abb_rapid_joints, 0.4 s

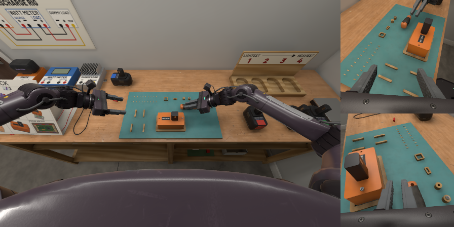R joints 47 54 -65 93 -42 17 -138, 520 -95 973, 18 80 -57, 97 -22 0, 14. L joints 74 83 -94 109 -33 28 -128, 472 233 1041, 27 -74 -61, -94 -34 0, 73. Torso joints 833. Base. Head 0 58. Camera 124 1 1529, 53 0 -85, 0 -100 0
T_ROB_R: MoveAbsJ [47.0,53.5,-65.4,92.6,-42.1,17.4,-138.3], vmax, fine, tool0;
T_ROB_R: g_MoveTo 14.4;
T_ROB_L: MoveAbsJ [74.5,83.3,-93.9,109.4,-33.1,27.8,-127.7], vmax, fine, tool0;
T_ROB_L: g_MoveTo 73.0;
Set_torso [832.7];
Set_base [0.0,0.0,0.0];
Set_head [-0.2,58.0];

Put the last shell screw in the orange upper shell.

T_ROB_R: MoveAbsJ [46.8,47.3,-64.2,78.5,-36.0,14.4,-135.7], vmax, fine, tool0;
T_ROB_L: MoveAbsJ [74.5,83.4,-93.9,109.5,-33.1,27.8,-127.8], vmax, fine, tool0;
Set_base [0.1,-0.1,0.0];
Set_head [-0.3,57.9];
